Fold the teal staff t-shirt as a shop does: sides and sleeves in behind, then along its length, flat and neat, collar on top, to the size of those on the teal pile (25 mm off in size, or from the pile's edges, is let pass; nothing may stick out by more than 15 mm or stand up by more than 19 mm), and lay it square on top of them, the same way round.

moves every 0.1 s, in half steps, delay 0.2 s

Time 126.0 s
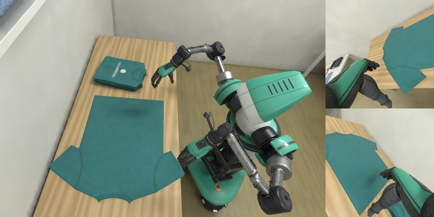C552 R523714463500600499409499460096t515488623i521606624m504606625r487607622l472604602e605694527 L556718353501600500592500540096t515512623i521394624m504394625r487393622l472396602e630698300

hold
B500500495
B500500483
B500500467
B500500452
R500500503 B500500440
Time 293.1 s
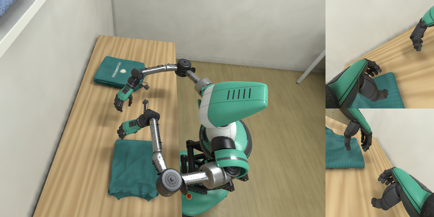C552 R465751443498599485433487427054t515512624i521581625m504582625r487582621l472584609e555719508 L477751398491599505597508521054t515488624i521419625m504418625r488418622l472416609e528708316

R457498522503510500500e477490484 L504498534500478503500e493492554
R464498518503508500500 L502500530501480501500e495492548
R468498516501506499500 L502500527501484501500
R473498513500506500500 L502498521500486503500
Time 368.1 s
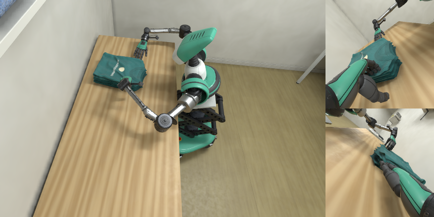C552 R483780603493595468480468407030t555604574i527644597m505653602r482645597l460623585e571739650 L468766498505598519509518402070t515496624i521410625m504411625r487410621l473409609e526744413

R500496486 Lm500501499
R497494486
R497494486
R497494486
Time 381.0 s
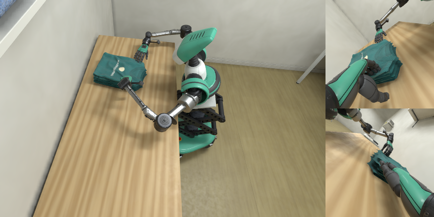C552 R485779590489590458479456413029t555604574i527643597m504653602r482644598l460623585e573739650 L468766500505598519509518402070t515496624i521411626m504411625r488411621l473409609e525744414

R500476500m500496504r499499502 L501476501
R500468503m500498501r499501500 L501472501m500499500
R500464503m500501499r500503498 L500470500
R499462504503504500500m500504495r501502497 L496468493500498500500
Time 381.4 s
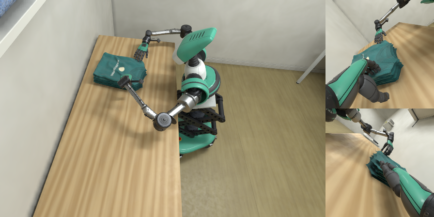C552 R485775590490590459478457412027t555604574i527644597m504648608r482642601l460623585e573739650 L468762500505598518509518402070t515496624i521411626m504412625r488410622l473409609e524743414

R496460507504506498500m500505495r501502497 L488468486500492503500
R492456511507512498500r501500500 L478464474502484504500
R489454517511516497500r500499500 L470464465503478506500
R485454522513518495500 L465464461502476507500e514482486
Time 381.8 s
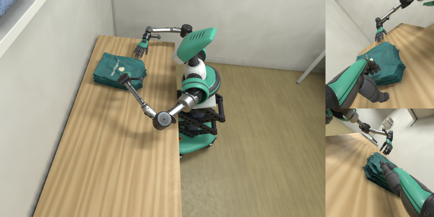C552 R484767591489591461475460412029t555604574i527644597m504653603r483643601l460623585e574737650 L466755498504598518513518402070t515496624i521410626m504411625r488410622l473409609e524741414

R484454523514520494500e497484500 L462466461502474507500e514480486
R482458522514520494500r499505494 L462472464500474506500
R482458522513520495500 L463476470502476504500
R482468519510518496500 L467482479500482503500
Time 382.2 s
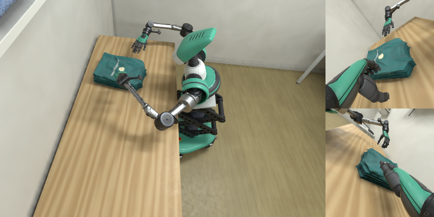C552 R481758596488595472462469413030t555604574i527644597m504653602r483639604l460623585e574735650 L459748490496598520529520406070t515496624i521410626m504411625r488410622l473409609e527738412

R479470516508516497500 L470488488499486501500
R478474515507514496500r500499500 L474492492499488501500
R475474515507512496500r500503496 L474490492500488500500
R473476513506512497500 L476492493500488500500
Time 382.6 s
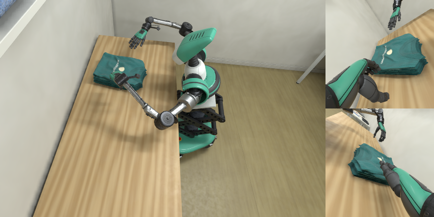C552 R477751600488597480450476417030t555604574i527644597m504653602r482642601l460623585e571733650 L452745486492598519540520411070t515496624i521410626m504411625r488410622l473409609e526736412

R473478513506512497500 L477494495500490500500
R478484512504512498500 L483496498500492500500
R480488509504508498500 L486498497501494501500
R486492506503506500500r500499500 L490498499
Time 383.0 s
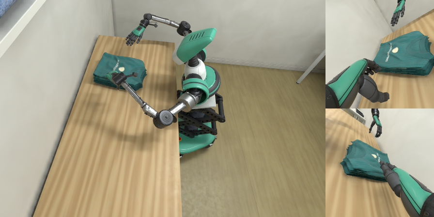C552 R472746603489598484443481420030t555604574i527644597m504653602r483642601l460623585e567731649 L447743485491598518547520414070t515496624i521410626m504411625r488410622l473409609e525736413

R490494502r500503496 L494500500499498501500
L497500500
hold
L500498500
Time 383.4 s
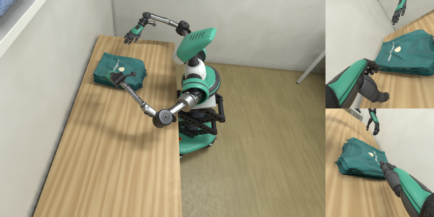C552 R469745604489598486440482422030t555604574i527644597m504653602r483641603l460623585e564730648 L445743484490598518549520415070t515496624i521410626m504411625r488410622l473409609e524735414

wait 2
Lt510494501i501494499m499498500r500499500
Lt538474497i502479494m499483501r499492500l499497499
Lt555449482i504466487m500461495r498480498l496490496
Lt544430464i504462480m500452486r497464490l491478487
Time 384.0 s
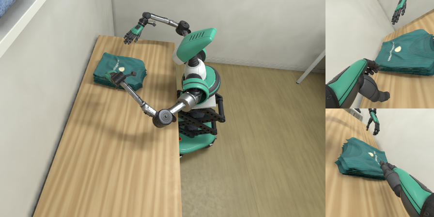C552 R469745604489598486440482422030t555604574i527644597m504653602r483642601l460623585e564730648 L445743484490598518549520415070t521493625i521407625m504409625r488410622l473409609e524735414

Lt506426454i504471481m501457478r496461483l490475482
Rr500499500 Lt484446464m500479486r497473484l491477480
Rr499503496 Lt485474481i501491492m500490491r498487490l495487487
Lt492492494i501494494m500495494r499491491
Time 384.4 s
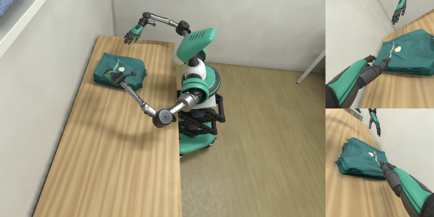C552 R469745604489598486440482422030t555604574i527644597m504653602r483642601l460623585e564730648 L445743484490598518549520415038t570412585i526364604m504354609r484368610l464387596e524735414

Lt496498501i500496496
R497500500500502500500 L499502501r500495495l500499499
R491502497r500503496 L496504504503500500500
R483504492499504501500 L490506510503498500500t499500500
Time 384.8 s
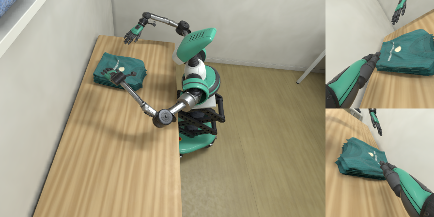C552 R469745604489598486440482422030t555604574i527644597m504653602r482642601l460623585e564730648 L445743484490598518549520415030t558397574i527357597m504347602r482357599l460378586e524735414

R473506488497504503500 L485510516501498501500
R463510484496506504500 L478516523503498503500t498499500
R456516480494510506500 L474520527506496503500t499499500
R450520477494512506500 L470524532506496503500t499499500
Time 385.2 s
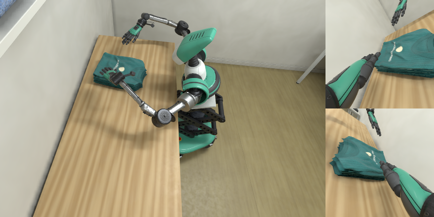C552 R464746602487598485438480424030t555604574i527644597m504653602r483642601l460623585e562729647 L442745487489598519550522416030t557397574i527357597m504347602r482355597l461377585e523736415

R447520477493510507500 L468526533504496504500t501500500
R447522477493510507500e470496488 L468528533506496506500
R450524477493510507500 L469530529506496506500t499500500
R454522478496510507500 L474528527507496504500t499500500
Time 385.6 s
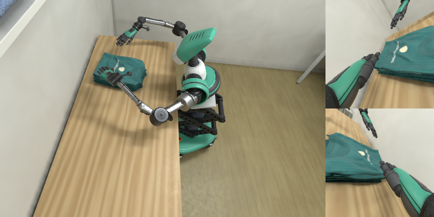C552 R453750598482597482433475430030t555604574i527644597m504653602r483642601l460623585e556730645 L436750494487597522551526418029t556396574i527357597m504347602r482355597l461377585e519738419

R461526480496510507500 L478530526506496503500
R464526482496508507500 L479530524504496504500
R471526484494508506500 L482530522504498504500e495510509
R474528484494506506500 L483530520504498504500
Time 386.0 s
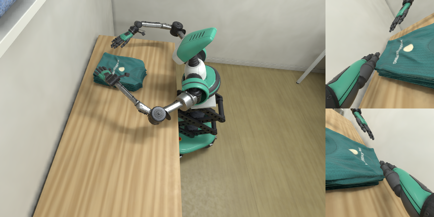C552 R444755593477595480429469436030t555604574i527644597m504653602r483642601l460623585e551730643 L430756499483595526553531421029t555396574i527357597m504347602r482355597l461377585e516741423

R477530484497506506500 L486530517504498504500
R478532485497506506500 L488532516506498503500
R483530486497506506500 L489532514506498503500
R488532489 L492530511504498504500
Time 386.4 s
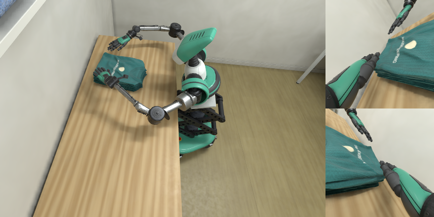C552 R438761590473594478428465440030t555604574i527644597m504653602r483642601l460623585e548732641 L426763504481594528553534423029t555396574i527357597m504347602r482355597l461377585e515744425

R493530493499502501500 L493528507
R494528497 L494526503
R497524500 L494526503
R500524500 L494526500
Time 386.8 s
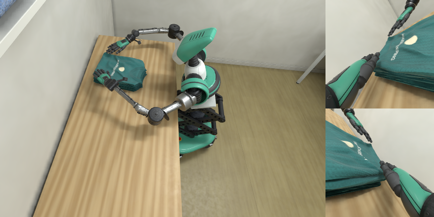C552 R435768588471593477427463443030t555604574i527644597m504653602r483642601l460623585e546735641 L424769506479593531553537424029t555396574i527357597m504347602r482355597l461377585e515747426

R500522500 L494526500
R500522500 L496524502
R500520500e500500500 L497522503
R500518500 L497522500
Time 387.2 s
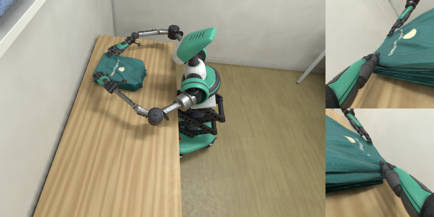C552 R435773588471593477427463443030t555604574i527644597m504653602r483642601l460623585e546737640 L423775506479593530553537424029t555396574i527357597m504347602r482355597l461377585e514750427

R500516500 L499520499
R500514500 L499514499e500498500
R501510501 L500510500
R501508501 L500508500m500500501
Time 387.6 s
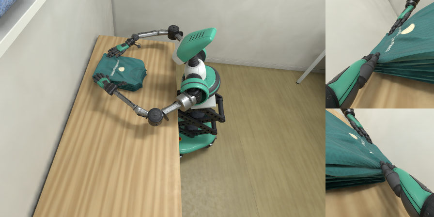C552 R435777588470593477427462443030t555604574i527644597m504654602r483642601l460623585e545737640 L423779506479593531553537424029t555396574i527357597m504347601r482355597l461377585e514752428

Rt501500500i500500499r500499500 L500508500
Rm501499501r500503496 Lr500501501
Ri500499500r500504494
R500504500t500500501r499505493 Lt501500500m500502502
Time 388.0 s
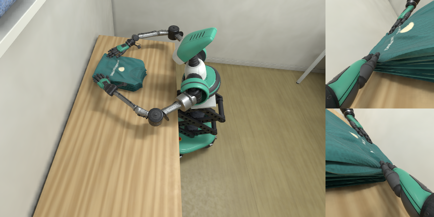C552 R435777588470592477427462443030t556604574i527644596m504654601r483641602l460623585e546738640 L423780506478593531553538424030t555396574i527356596m504346601r482354597l461377585e515752427

Rr500501497 Li500501501
Rt499500501m500498502r500499500 Lm500502502
Rt501499501i500499501 Lr500502502
Rt501500500r500503495
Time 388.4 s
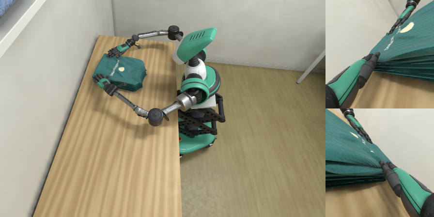C552 R435778588470592477427462443030t556604574i527644596m504654601r483643600l460623585e546738640 L423780506478592531553538424030t556396574i527356596m504346601r482355597l461377585e515752427

Rt501499500i500499502r500505494 Lm500502502
Rt501500500m501498502r499505493
Rt499500500r500501497 Lm501502503
Rm501498503r500500499
Rr500499500 L500504500
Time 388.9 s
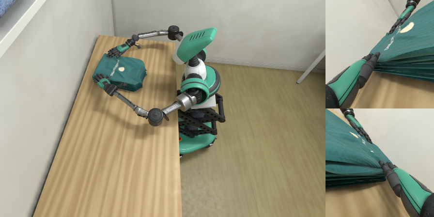C552 R435778588470592477427462443031t558603574i527644596m504654601r482644599l460623585e546738640 L423780506478592531553538424030t556396574i527356596m504347601r482355597l461377585e515752427

Rt497501501r500503496
Rm500497503r500504494 Lm500502502
Rt498501500r499505493
Rr499504495 Li500501501
Rr500499500
Rr500499500 Lr500500501
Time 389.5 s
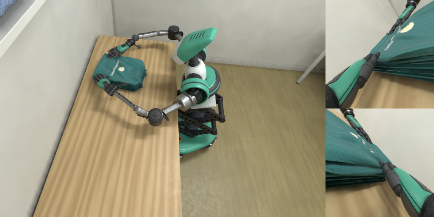C552 R435777588470592477427462443029t555604575i527644597m504653602r483643600l460623585e546738640 L423780506478592531553538424030t556396574i527356596m505346602r482355597l461377585e515752427

Rt500499500r500499500
R500502500r500504495 L499502501r500501502
R500498500i500499501r500505493 L499498501i500501502r500501501
R499490501r500505493 L500490500r500501501
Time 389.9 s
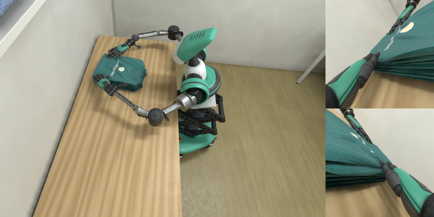C552 R435777588470592476427462443029t555604574i527644597m504653602r482641602l460623585e546738640 L423780506478592531553538424030t556396574i527356596m505346602r482354597l461377585e515752427

R499482501t499500500r500500499 L500482500
R500474503t501500500 L500474500r500501501
R500468503i500500499m501500500r500499500 L501470499i500499498
R502464504i500501499m500502498r499504495 L501468496m500499499r500501500
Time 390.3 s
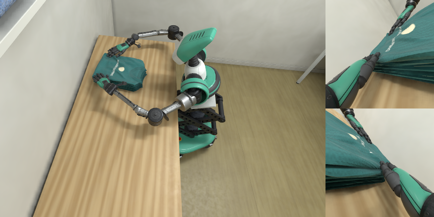C552 R435775588471593477427463443029t554604574i527643598m504652604r483642602l460623585e545737640 L422778506478593531553538424029t556396574i527357598m505348603r483357601l461377585e515751427

R504464507t499501500 L500464492499500499500i500499499r500496495
R506460514501500499500t500501500 L500460486497500497500m500499498
R506458520504500496500r500504495 L502458483496500496500m500499499
R509456525506500494500 L502454477494500497500i500499499
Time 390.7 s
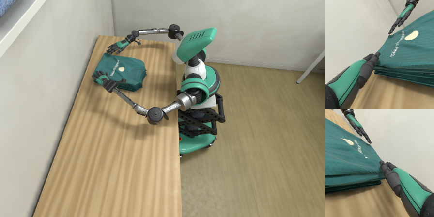C552 R435768589471593477427463443030t556604574i527644596m505653602r482641602l460623585e546736641 L422771505479593530554537424030t556396574i527356596m505347603r483359603l461377585e514749427

R510454527506500494500t501499500 L504454476493500496500i500499498
R509462522503500494500t501500500e507480501 L504462479r500501500
R506474514501500496500t499500500 L503474486497500497500r499497496
R503488506t499500500 L500488492i500499498
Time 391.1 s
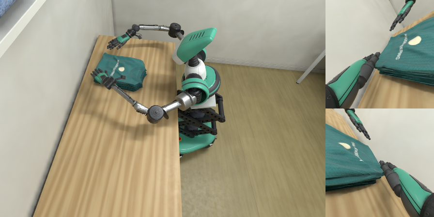C552 R437759594474594480426467442030t556604574i527644597m505653602r483642601l460623585e547733641 L423762500482595526554532422030t556396574i527356597m505346602r483358601l461377585e514744427

R501496501 Li500499498
Li500498497
Li500498497r500497496
Lr500501500
Lr500497496
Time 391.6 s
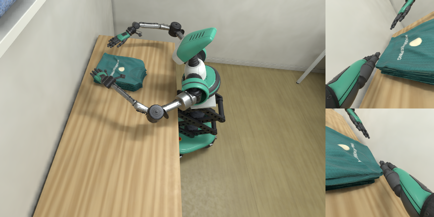C552 R438757596475595481425469441030t555604574i527644597m505653602r483642601l460623585e547730641 L423760498482595525555531422029t556396574i526359600m505346602r482358601l461377585e513743427

R499500499 L501500499
R499502499 L503500497500504500500
R497502497 L506502497501508501500
R494504497r500499501 L507504496503510503500
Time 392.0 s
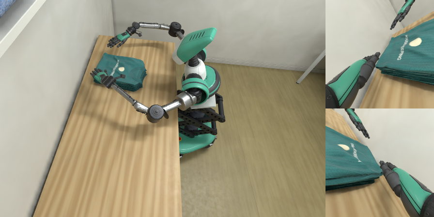C552 R438757596475595481425469441030t555604574i527644597m505653602r483642601l460623585e547730641 L423760498482595525555531422029t556396574i526359600m505346602r483358602l461377585e514743427

R491506495500500503500r500503496 L510506493506514503500
R491508495 L511508488506520503500e504508496
R489510495499500501500 L512512487506524503500
R489512495499502501500 L512514487506524503500r500501500
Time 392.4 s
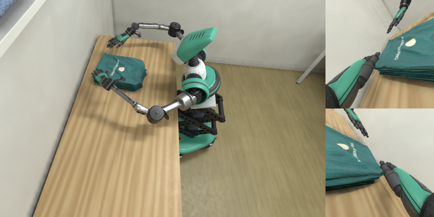C552 R436758595474595480426468441030t555604574i527644597m505653602r483641603l460623585e546731640 L425761498483594530547534418029t556396574i526359600m505346602r483358601l461377585e514744426

R489514492497500503500 L513516490507524501500r500497496
R491514492 L510516493507522501500
R491514495 L506518494506520503500
R493516496 L504520496506520503500
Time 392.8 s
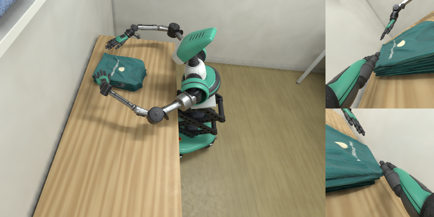C552 R434761593473594479426466442030t555604574i527644597m505653602r483642601l460623585e545732640 L427763495487592536532539413029t556396574i526359600m505346602r483359603l461377585e514747427

R494516494 L501522496506520500500
R494518492 L500524497504518498500
R496520493 L499526499504518501500
R497522494 L497530500504518501500
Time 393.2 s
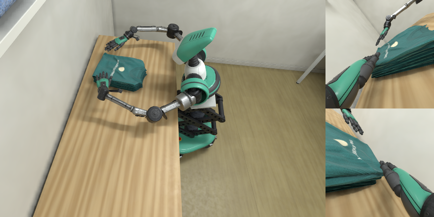C552 R432764592473594479426466442030t555604574i527644597m505653602r483642601l460623585e543733639 L428768495492590542518543411029t556396574i526359600m505346602r483358601l461377585e512750430

R497520494 L496532502503516500500
R498522496 L496530502501510499500
R499522499 L499526501500506500500
R500520500 L500524500500502500500
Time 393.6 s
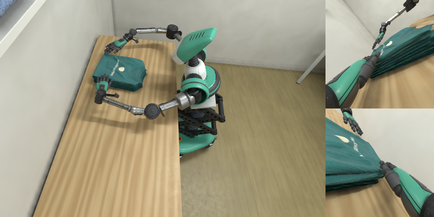C552 R431769591473594479426466442030t555604574i527644597m505653602r483642601l460623585e542735638 L427774495496589545508545411029t556396574i526359600m505346602r483358601l461377585e509751437

R501518499 L501522501
R503520500 L500520500
R501520501 L500518503
R501518501e500500500 L500516503
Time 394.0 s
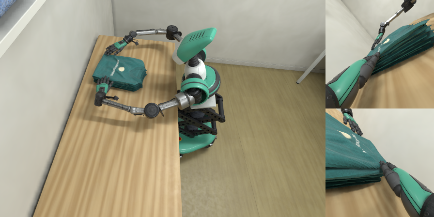C552 R431773590473594479426466442030t555604574i527644597m505653602r483642601l460623585e542737638 L428779495497589545506545411029t556396574i526359600m505346602r483358601l461377585e508753439

R500516500 L500516503i501497496r500501500
R500512500 L501512501i501497495r499497496
R500512500 L500512503i501497495r499496494
Rm500498502 L500510503i501498496m500501501r499495493
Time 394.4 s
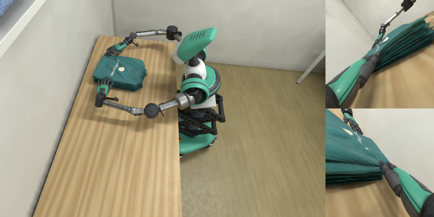C552 R431776591473594479426465442030t555604574i527644596m504655601r483642601l460623585e542737638 L427782495497589546507546411030t556396574i527357598m505346601r483359602l461377585e508754440

R500508500i500499501 Li501498495r499496493
R500506500501500499500t500500501m500497504r500499500 Li501498495m500502502r499499497
Rr499503496 Li501497494m500503503r499499496
Ri500498502m500496505 Li501497494r499499495
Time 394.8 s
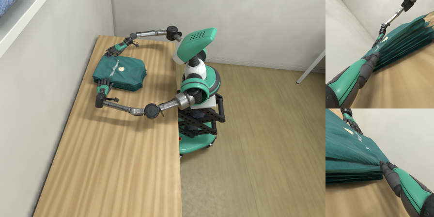C552 R431777591472594478426465442031t555604574i527644596m504655599r483642601l460623585e542738638 L428783495497588547507547412031t556396574i527355595m505345600r483356599l461377585e509755440

Li501498494r499497492
Ri500498502m500495505 Li500501501m500504504r500497495
Rr500503496 Li499504507r500497498
Ri500498502m501495505 Li499506509m500504505r501502505
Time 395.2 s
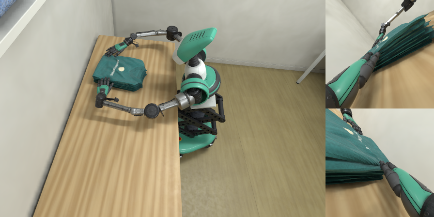C552 R431777591472593478426464442030t556604574i527644596m504655600r482642601l460623585e542738638 L428783496497589546507546412033t556396574i528352589m504345600r482354593l461377585e509755440

Li499503505m500505506
Li499503504
Ri500499502 Lr500501502
Rm500495505
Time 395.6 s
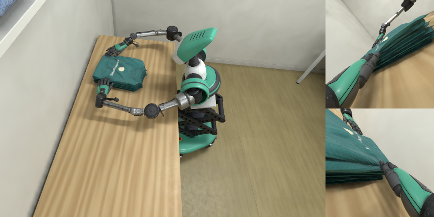C552 R431777591472593478426464442030t556604575i527643597m504654601r483642601l460623585e542738638 L428783496497589546507546412031t556396574i527355595m504346601r482355596l461377585e509755440

Li499503504m500505505
R500502500m500495506 L500500500
R500496500 L500494500m500504505
R500486500 L500482500i499503503
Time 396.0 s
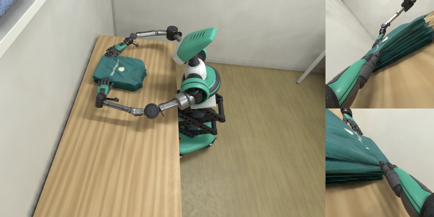C552 R431777591472593478426464442030t556604575i527643597m504653601r483642601l460623585e542738638 L428782496497588547506547412030t556396574i527356596m504347601r482355597l461377585e509755440

R501478501 L499472499497502500500
R501470501 L500466497497504500500
R500466503i500501499m500499501 L503466497i500499498m500499499
R499468501m500503497 L503470497500504500500i501498498m500497497
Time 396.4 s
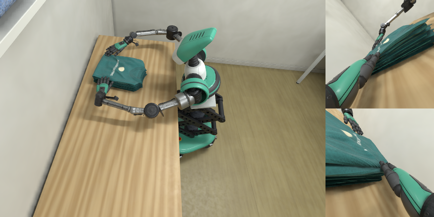C552 R431774591473594479426465442027t556604575i527642598m504650606r483642601l460623585e542737638 L427778495497589546506546411027t556396574i526359599m504350606r482355597l461377585e508753440

R501472501m500504496 L501480496500504500500i501498498m500497496
R504474504500498500500m500503496 L504486496500506500500e499484501
R507476510500496500500 L511490494
R512476517500494500500 L518492493500506500500
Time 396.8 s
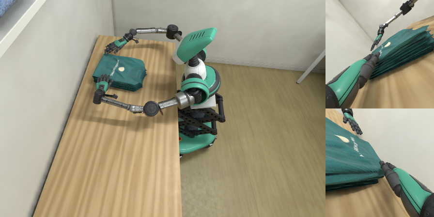C552 R432768591473594479426466442029t556604575i527643597m504652603r483642601l460623585e542735638 L428773495499589545503545411029t556396574i527357597m504348603r482355597l461377585e507750441

R517480522500492500500 L525494491500506500500
R523482528500488500500 L532496489500508500500
R526484533500486500500 L537498488500508500500
R528486535500486500500e516496510 L537498491501508499500
